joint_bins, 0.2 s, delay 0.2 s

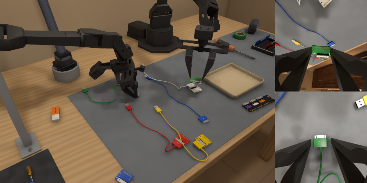R joints 71 49 53 -6 63 -155, 276 100 14, 17 20 -96, 74 -67 -1, 39. L joints 26 8 110 27 40 -53, 435 219 101, 24 -44 -86, 88 47 1, 34. Camera 740 -326 498, -58 55 -61, 69 72 -1

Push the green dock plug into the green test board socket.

128 128 128 128 128 128 150 127 128 128 137 139 98 92
